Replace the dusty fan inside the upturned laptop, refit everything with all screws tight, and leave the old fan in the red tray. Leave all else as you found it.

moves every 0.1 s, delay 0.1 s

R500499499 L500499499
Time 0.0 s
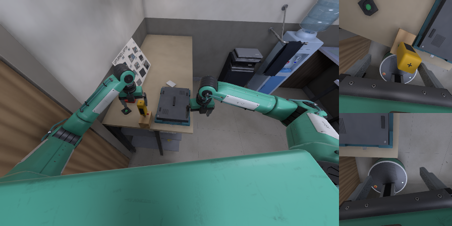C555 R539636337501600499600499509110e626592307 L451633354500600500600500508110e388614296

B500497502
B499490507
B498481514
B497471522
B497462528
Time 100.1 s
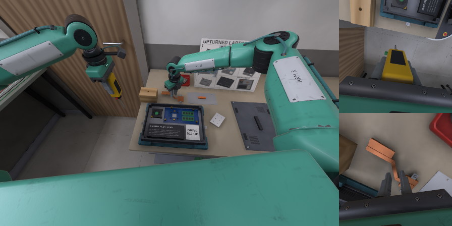C555 R507642380500600500580500560019e582549339 L438590344501600500492500400042e359551295

R501507498
R501502499
hold
hold
R500499499500500500481
hold
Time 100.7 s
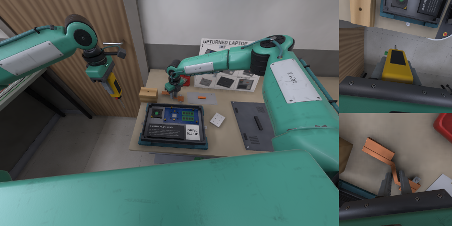C555 R507644380500600500580500560019e582550339 L438590344501600500492500400042e359551295

hold
hold
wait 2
R501491499
R501480497
R498466491e502479498
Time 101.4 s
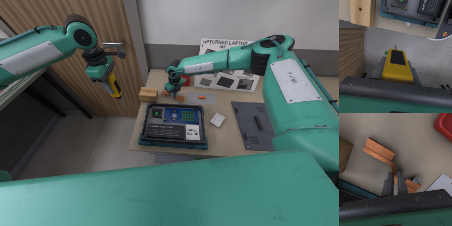C555 R507641380500600500580500560009e583548339 L438590344501600500492500400042e359551295

R495456483
R490461466499500499500
R485474451498501499500
R483488443497501500500e495488499
R482499442497501500500e491493501
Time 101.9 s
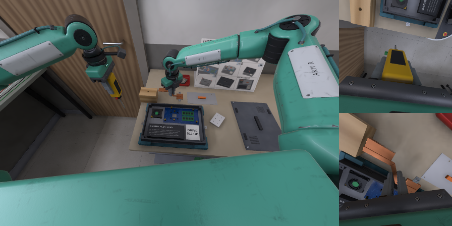C555 R502624363501600499581500559009e584535337 L438590344501600500492500400042e359551295

R485507451498501500500e487501503
R490509464498501500500e489505503
R495508479e493505502
R498506490
hold
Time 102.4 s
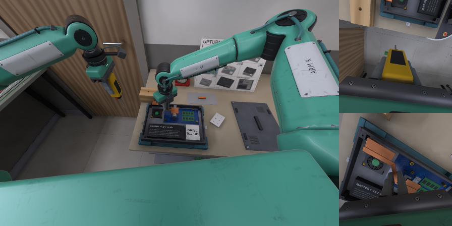C555 R496627344501600496582502558009e580535338 L438590344501600500492500400042e359551295

R501500498
hold
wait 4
R501499500
hold
hold
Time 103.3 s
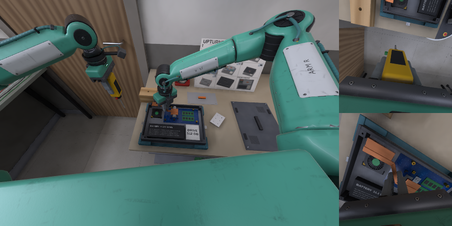C555 R495628344501600495582502558009e579536338 L438590344501600500492500400042e359551295

hold
R501504499
R501509499499500500500
R501512499
R501512499
R501508499500500501500
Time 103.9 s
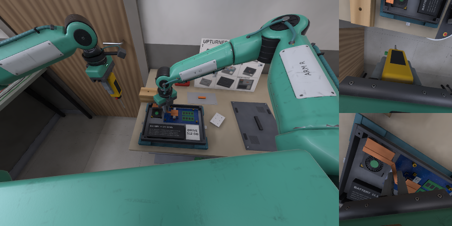C555 R495632344501600494582502558009e579538339 L438590344501600500492500400042e359551295

R501504499
hold
R502500499
R501499500
R500499501
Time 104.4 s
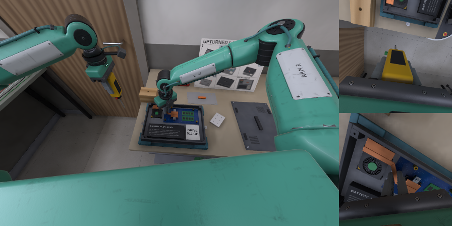C555 R496635344500600494582503558009e579540339 L438590344501600500492500400042e359551295

R499499499
R499499497
R500499497
R502499497
R503499498
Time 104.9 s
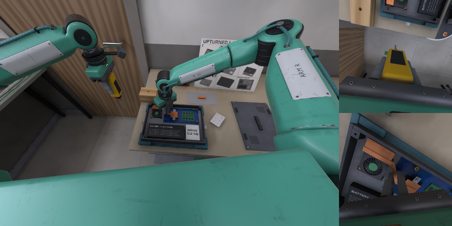C555 R495635343500600494582503558009e579540339 L438590344501600500492500400042e359551295

R503499501
R502499502
R500499501
R498499500
R498499498
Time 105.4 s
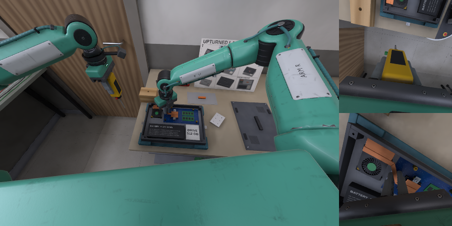C555 R495636344500600494582503558009e579541339 L438590344501600500492500400042e359551295

R500499497
R501499497
R502500499500500500500
R503500500
R502500501
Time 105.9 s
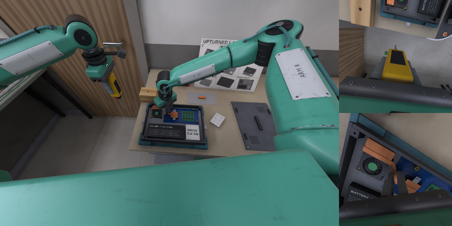C555 R495636344500600494581503558009e579541339 L438590344501600500492500400042e359551295

R500500501
R499500500
R499500499
R500501499
R501501498
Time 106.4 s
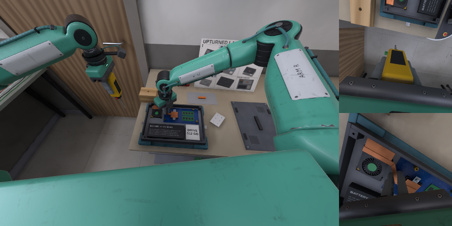C555 R495636344501600494581503558009e578541339 L438590344501600500492500400042e359551295

R501502499
hold
R501501500
hold
hold
R501502499500500500511
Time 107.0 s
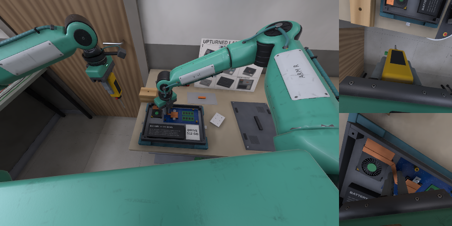C555 R495637344501600494581503558009e578541339 L438590344501600500492500400042e359551295

hold
hold
hold
R501497499
R501490499
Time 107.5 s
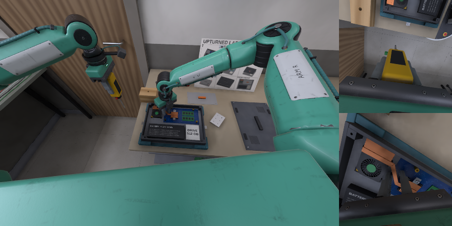C555 R495637344501600494581503558020e578542339 L438590344501600500492500400042e359551295

R501483499
R502479498498502501500e507488497
R503478496495506503540
R507479493489516506540
R512481489482525509540 L503498499
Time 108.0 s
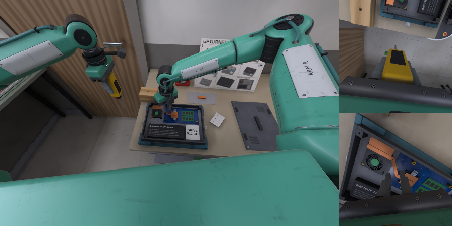C555 R496628342497599488585509551039e585538337 L438590344501600500492500400042e360550295

R516481487478531512540 L510498498
R517481487475535514500e554522482 L520499496
R516481487473537515500e557522476 L535500493
R516482488473537514500 L549501491
R516481490473537514500 L559501490
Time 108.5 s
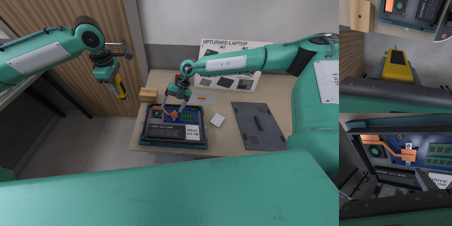C555 R503619336461584463592537489090e609546329 L446591343501600500492500400042e364550300

R516481491473536515500 L563501490
R516481492474536515500e548519457 L564502489e548497534
R517481493474537514500 L564502489e553495532
R517481494474537514500 L563501489
R517482495475535514500 L560501489
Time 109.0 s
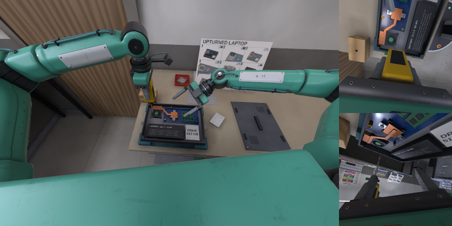C555 R512607332414545477538529412090e641559300 L484593337501600500492500400042e395549322

R514485497479529512500 L549500491
R511488498484522509500 L535500494
R505493498490514505500 L520500496
R502496498495507503500 L509499497
L503498499
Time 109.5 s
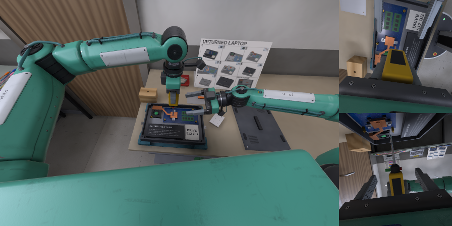C555 R518601331404527507494501400090e649562284 L505594333501600500492500400042e411549328

hold
hold
hold
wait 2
R498499499 L498498499
R497499499 L497498499
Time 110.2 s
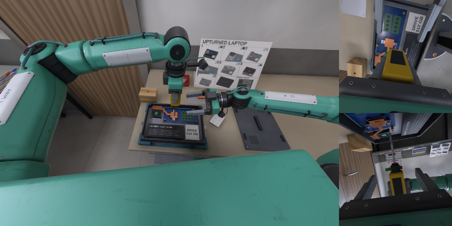C555 R519601331404526507493500400090e650562284 L505594333501600500492500400042e412549328

hold
L498498498
R499498498
hold
R496500498
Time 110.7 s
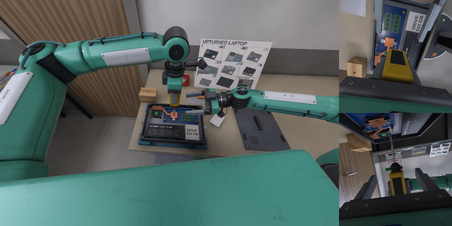C555 R518601331404526507493501400090e650562284 L505594333501600500492500400042e411549328

R490501499
R480503499
R468505499500501499500
R463506497
R469504493
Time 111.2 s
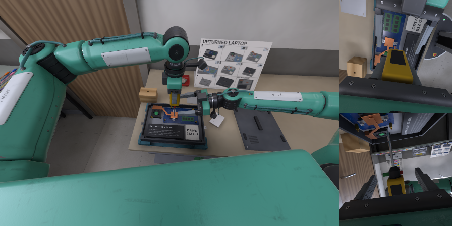C555 R506603331404526508492500400090e642564297 L505594333501600500492500400042e411549327

R480502490
R491500487 L500498498
R499499489
R505498496500500500500
R513496502
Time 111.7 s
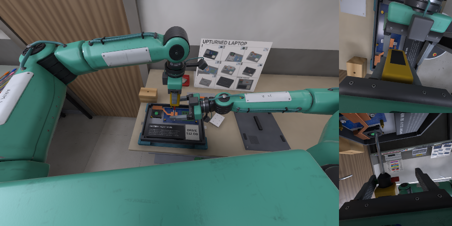C555 R501604327404526508492500400090e640564301 L505594333501600500492500400042e412549328

R524493504e516493478
R528491503e517493474
R522492501
R512496500
R504498500
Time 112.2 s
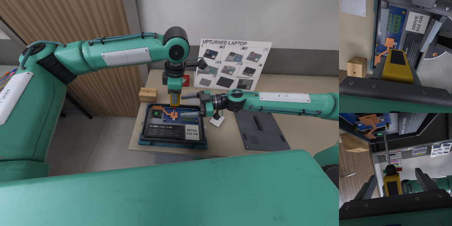C555 R513601329404526508492500400090e647561289 L505594333501600500492501400042e411549328

hold
hold
hold
L499503499
L499509499
L499513499
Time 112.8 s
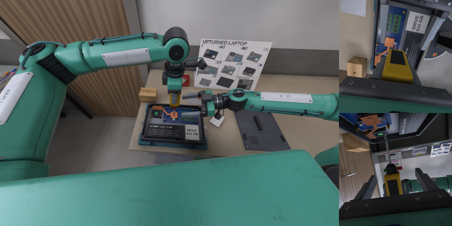C555 R513601329404526508492500400090e648561288 L505595333501600500492501400042e411550328

L499514498
L499512498
L499509499
L499508499500500500500
hold
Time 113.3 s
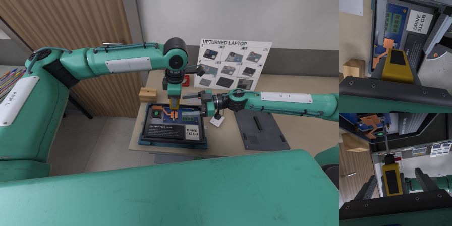C555 R513601329404526508492500400090e648561289 L505600333501600500492500400042e411553328

hold
hold
hold
hold
hold
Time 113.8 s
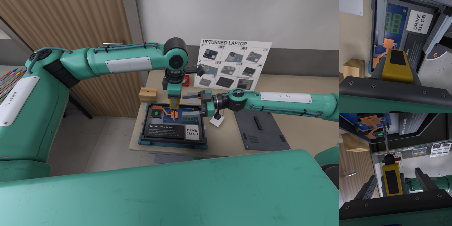C555 R513601329404526508492500400090e648561289 L505600333501600500492500400042e411553328

hold
hold
hold
L499507499
hold
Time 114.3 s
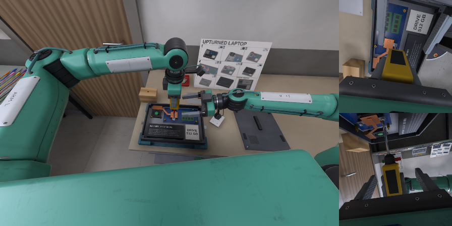C555 R513601329404526508492500400090e648561289 L505600333501600500492500400042e411553328

hold
R499499499
R500499500500500499460
R503503505500500496460
R507507511499500491460
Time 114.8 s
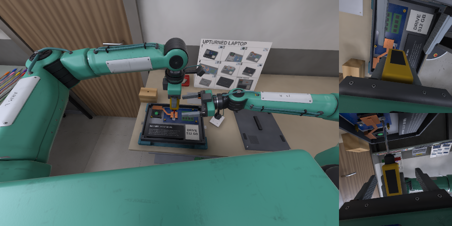C555 R514601329404528508492500400073e648560289 L505601333501600500492500400042e411553328

R514513521499500484467e493470512
R521519529499500478500e490466515 Le500501500
R526524536498500473500e484464521
R532528543497500468500e478468527
R537531548497500464500e476481530
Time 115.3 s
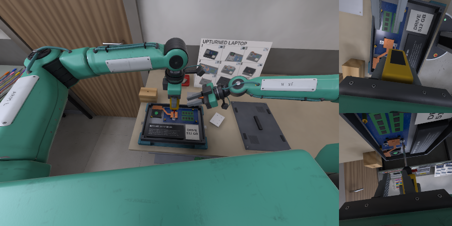C555 R523610342418557506492500400029e644545295 L505601333501600500492500400041e411553328

R539531550498500462500e471485534 L499505499500500500500
R540530549498501462500e464487538
R539529548498501463500e458491540
R535527541498500467500e461502536
R525522530499500475500e468507528
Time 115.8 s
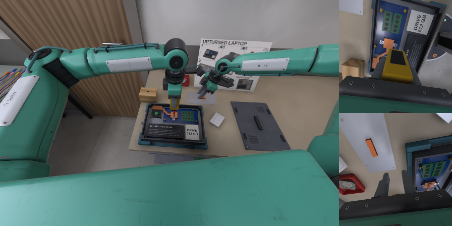C555 R546627369473596502492500400029e627537314 L505601333501600500494500400042e411553328

R516518519499500484500
R508512509499499491500
R502507502500499496500
hold
R499500499
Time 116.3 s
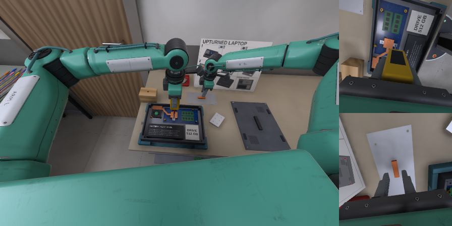C555 R555636379500600500492500400029e616539323 L505601333501600500495500400042e411553328

hold
hold
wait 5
L499501499500500500500
L499496499500497500500
L499488499
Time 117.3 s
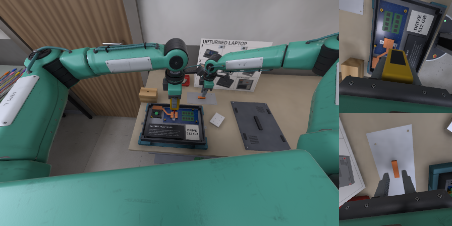C555 R555636379500600500493500400029e617540322 L505601333501600500495500400042e411552328

L499481500
L500480505
L500483514500501500500
L501491526500503500500
L501498532501503500500
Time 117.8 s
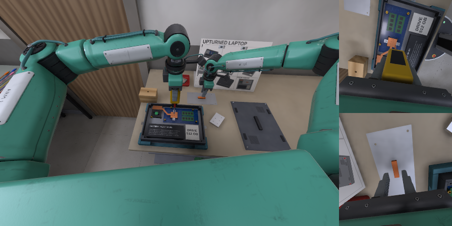C555 R555636379500600500492500400029e617539322 L505593338501600500495500400042e412549328

L500500524501502500500
L500500512
hold
L499498499
hold
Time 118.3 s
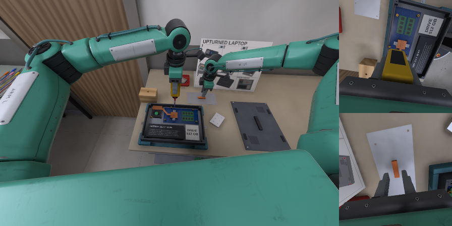C555 R555636378500600500493500400029e617539322 L506594347501600500493500400042e415549328

hold
L499504499500501499500
L499510499
L499514499e499506500
L500514499
L500512499
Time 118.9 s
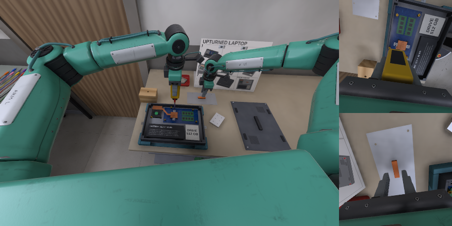C555 R555636378500600500492500400029e617539322 L506598347501600500492500400042e414551328

L499509498
L499508499
hold
hold
hold
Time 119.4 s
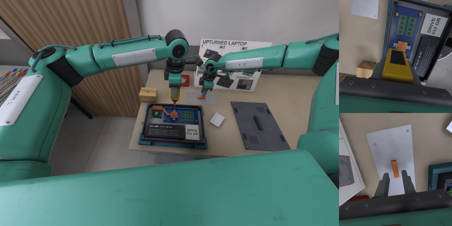C555 R555636379500600500493500400029e617540323 L506600348501600500492500400042e414552329

hold
hold
hold
hold
hold
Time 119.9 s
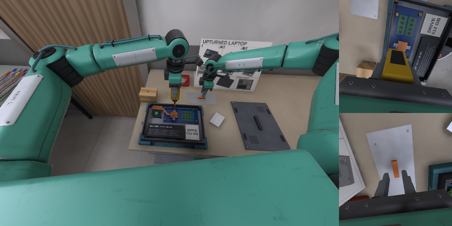C555 R555636379500600500493500400029e617540323 L506600348501600500492500400042e414552329

hold
hold
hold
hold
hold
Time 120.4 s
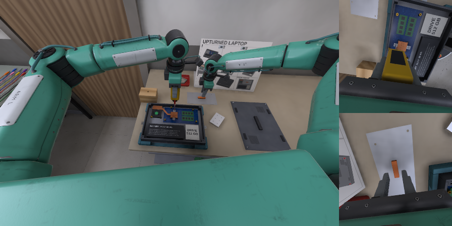C555 R555636379500600500493500400029e617540323 L506600347501600500492500400042e414552329

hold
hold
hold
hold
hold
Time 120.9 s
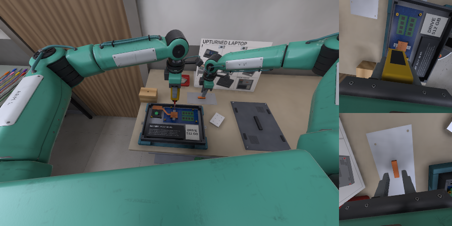C555 R555636379500600500493500400029e617540323 L506601347501600500492500400042e414553329

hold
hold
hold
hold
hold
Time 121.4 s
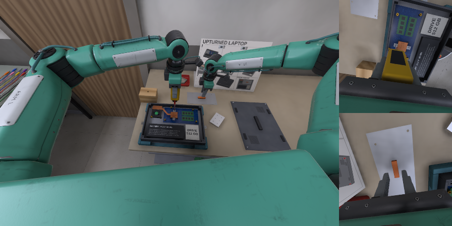C555 R555636379500600500493500400029e617540323 L506601347501600500492500400042e414553328

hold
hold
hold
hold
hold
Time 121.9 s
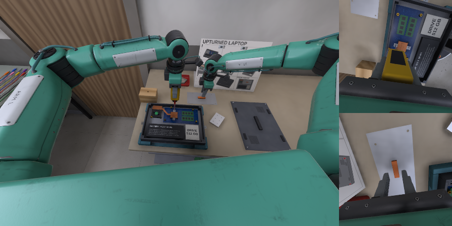C555 R555636379500600500492500400029e617540323 L506601347501600500494500400042e414553328

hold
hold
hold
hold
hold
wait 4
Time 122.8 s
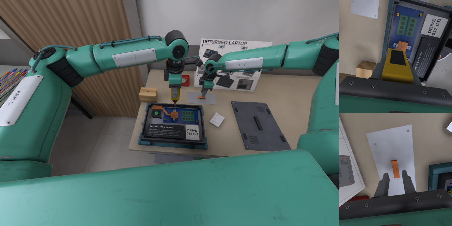C555 R555636379500600500493500400029e617540323 L506601347501600500493500400042e414553328

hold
L499501499500499500500
L499497499500497500500
L499490499
L498482498
L494479494
L487481490
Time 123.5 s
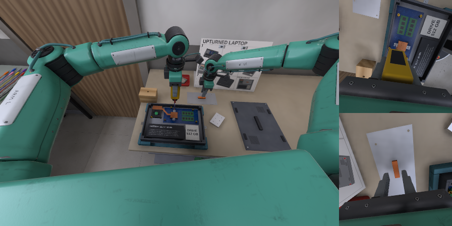C555 R555636378500600500493500400029e617539322 L506597347501600500496500400042e414551328

L472484483
L457487475e456495486
L448489469500501499500e450498481
L445490466500502500500e446500476
L444492466e448500472
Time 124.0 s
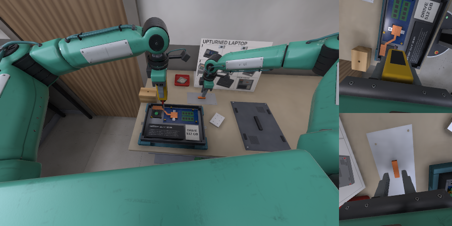C555 R555636378500600500493500400029e617540322 L488590337502600501495501400042e396548322

L445492466499501500500e448501467
L445492467499501500500e447502462
L446493468499501501500e452502460
L456495473499501501500e462501464
L468496480
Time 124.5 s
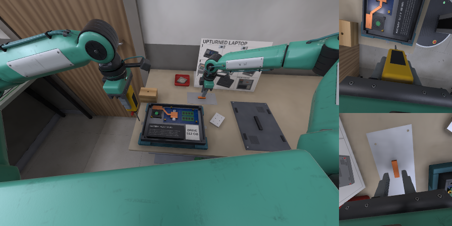C555 R555636379500600500493500400029e617540322 L456586318502600500493500400042e363548299

L481496487500501500500
L491497493
L497499497
L499499499
hold
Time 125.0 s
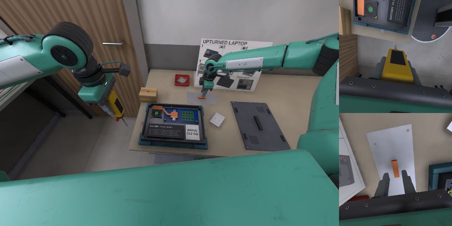C555 R555636379500600500493500400029e617540322 L448585314502600500492500400042e358548294

hold
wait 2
R501499499
L501499498
hold
L501498499
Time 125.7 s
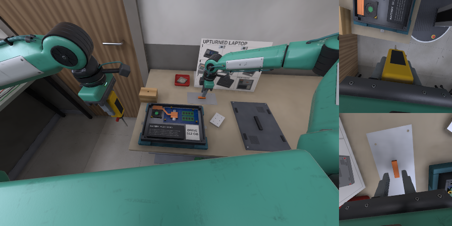C555 R555636379500600500493500400029e617540322 L448585314502600500492500400042e358548294

hold
hold
R500505499
R500511498500501500500
R500516498
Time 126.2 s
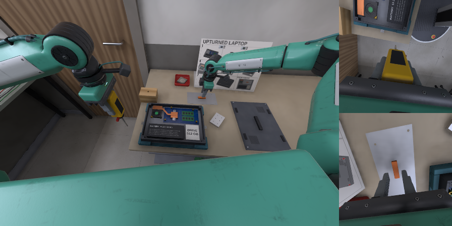C555 R555637379500600500492500400029e617540323 L448585314502600500492500400042e358548294

R500518498
R500513499
R500507499
hold
hold
